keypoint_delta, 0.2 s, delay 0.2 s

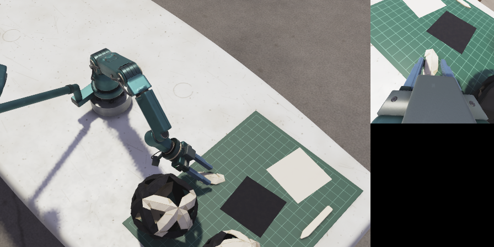R 69 1275 727, 69 71 -13, -14 -4 -99, 45. Camera 2027, 0 81 59, 100 0 0

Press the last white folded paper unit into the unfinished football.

R505513498501500506501500497
